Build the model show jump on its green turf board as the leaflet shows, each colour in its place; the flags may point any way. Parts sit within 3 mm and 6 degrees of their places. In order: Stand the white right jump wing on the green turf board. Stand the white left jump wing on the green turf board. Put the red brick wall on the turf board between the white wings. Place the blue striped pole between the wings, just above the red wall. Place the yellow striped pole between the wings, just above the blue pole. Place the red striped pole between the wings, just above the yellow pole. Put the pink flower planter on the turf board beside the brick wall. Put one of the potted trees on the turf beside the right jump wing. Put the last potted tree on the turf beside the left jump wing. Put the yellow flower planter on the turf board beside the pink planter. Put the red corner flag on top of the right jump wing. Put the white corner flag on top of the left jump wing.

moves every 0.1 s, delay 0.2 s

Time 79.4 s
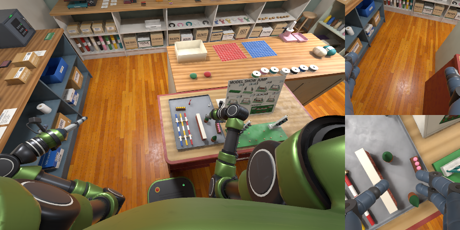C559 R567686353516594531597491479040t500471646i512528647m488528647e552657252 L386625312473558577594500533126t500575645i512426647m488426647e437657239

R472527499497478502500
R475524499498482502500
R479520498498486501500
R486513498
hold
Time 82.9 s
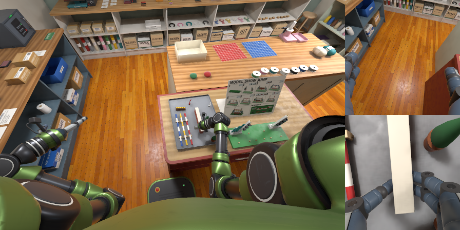C559 R552717352501595530599494514017t500483645i512517646m488516647e553657254 L386625312473558577594500533126t500575645i512426647m488426647e437657239

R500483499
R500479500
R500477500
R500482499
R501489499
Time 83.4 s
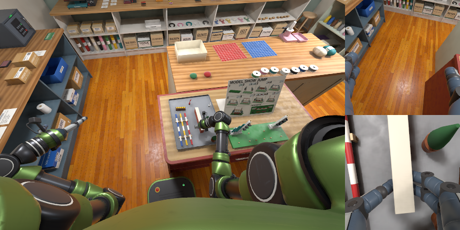C559 R552712352501596530599494514017t500483645i512517647m488516647e553657253 L386625312473558577594500533126t500575645i512426647m488426647e437657238

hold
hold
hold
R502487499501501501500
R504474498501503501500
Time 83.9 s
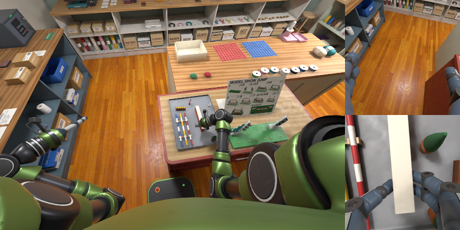C559 R552708352501596530599494514017t500483645i512517647m488516647e553657254 L386625312473558577594500533126t500575645i512426647m488426647e437657238

R511458497501507500500
R520449495501511500500i500488495
R531444494502515500500
R540444492502518500500
R548448490502520500500
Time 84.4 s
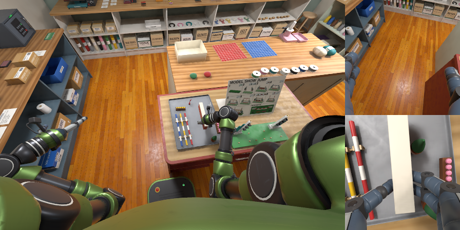C559 R556695352503595530600495506017t500483645i512517647m488516647e553657253 L386625312473558577594500533126t500575645i512426647m488426647e437657238

R553452489502522499500
R557457488501523499500
R559460488501523499500
R562464487501523499500
R564468487501524499500
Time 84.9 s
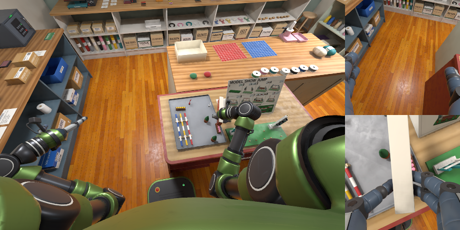C559 R578673348513594530596495474017t500483645i512517646m488516646e554657257 L386625312473558577594500533126t500575645i512426647m488426647e437657239

R566473486501524499500
R567478485501524499500
R568485484500524499500
R567493482500524499500
R562503482500523499500
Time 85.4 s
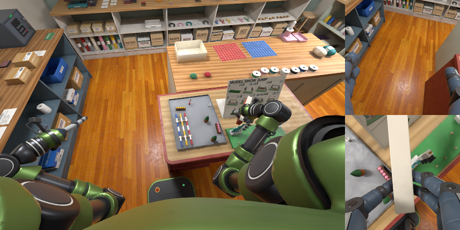C559 R602663343522594526585495447017t500483645i512517646m488516647e559656262 L386625312473558577594500533126t500575645i512426647m488426647e437657239

R556512482500521500500
R550524484500520500500
R546535486500521500500
R543546491499522500500
R541554496499523500500
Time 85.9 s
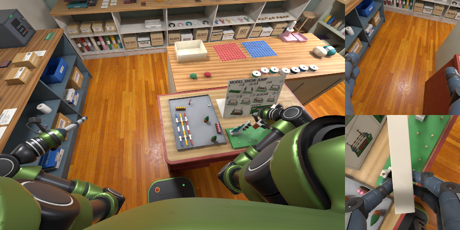C559 R628669336528595517562495422017t500483645i512517646m488516647e565656264 L386625312473558577594500533126t500575645i512426647m488426647e436657239

R538559502499523500500
R536561507499523500500i500487495
R532560510499522500500
R528555512499521500500
R522547511500517500500
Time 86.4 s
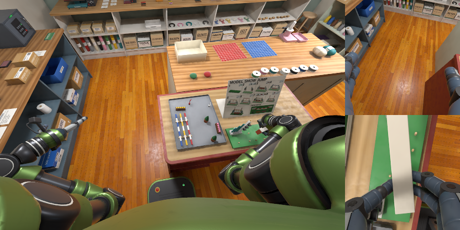C559 R643689336530595506537495407016t500483645i512517646m488516647e566655264 L386625312473558577594500533126t500575645i512426647m488426647e437657239

R519536509500513499500
R512523505500508500500
hold
R503503501
Rt500514495i500490496m500484494
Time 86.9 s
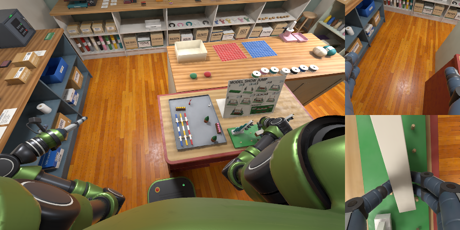C559 R651706340530595499518493402017t500483645i512515645m488517648e571654268 L386625312473558577594500533126t500575645i512426647m488426647e437657238

hold
hold
R499499499
R498499497500499500500
R497499496
R496499495500498500500
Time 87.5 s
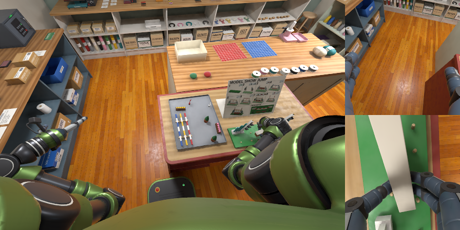C559 R651706340530595499517494402017t500483645i512515645m488517648e571654268 L386625312473558577594500533126t500575645i512426647m488426647e437657238

R495499494500497500500
R494499493500496500500
R494499492500496500500
R493500492500497500500
R493499491500497500500
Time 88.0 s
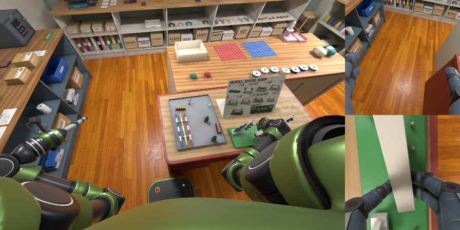C559 R649706338531595500521493402017t500483645i512516645m488517648e569655267 L386625312473558577594500533126t500575645i512426647m488426647e437657239

R493498490
R494497489
R494496487
R495494487
R496494487
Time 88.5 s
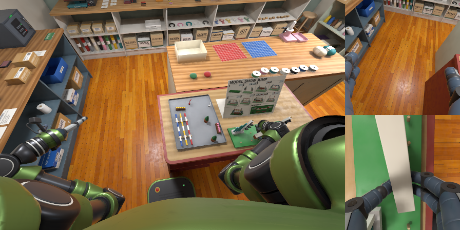C559 R647706335531595501524493403017t500483645i512516645m488517647e566655264 L386625312473558577594500533126t500575645i512426647m488426647e437657239

R497495490
hold
hold
hold
hold
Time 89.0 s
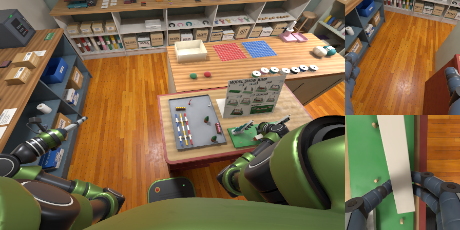C559 R645704331530595501524493403017t500482645i512516645m488516647e564656262 L386625312473558577594500533126t500575645i512426647m488426647e437657239

R499499502500501502500
R498500506500503505500
R496501511499506509500
R495502514499508512500
R495502515498509513500i500490497m500484494
R495502515499508513500
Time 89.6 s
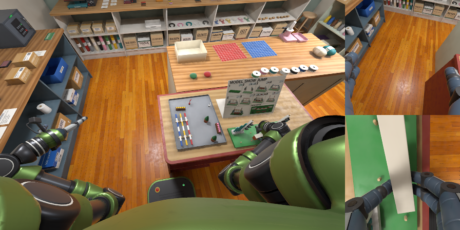C559 R644705334522597499519494402017t500482645i512516645m488516647e567655265 L386625312473558577594500533126t500575645i512426647m488426647e437657239

R496501512499507511500
R496501509499505508500
hold
R498499502500501502500
hold
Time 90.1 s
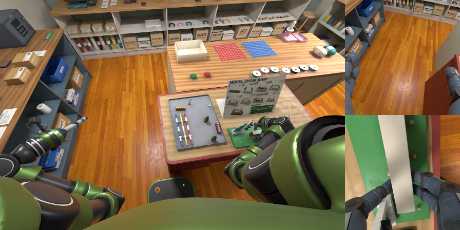C559 R642706339508600495511494401017t500482645i512516646m488516647e572654269 L386625312473558577594500533126t500575645i512426647m488426647e436657238

hold
R500499498
hold
hold
hold
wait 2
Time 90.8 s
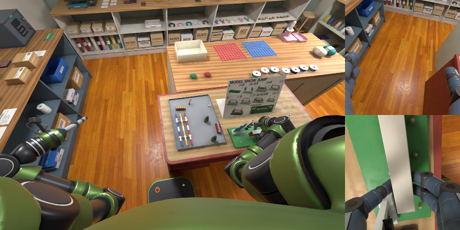C559 R642706339507600495511495401017t500482645i512516646m488516647e573653270 L386625312473558577594500533126t500575645i512426647m488426647e436657238

R498503505500500499500
R496506511500499498500
R496508515
R496508514
R498506510
R499505505
R499504502
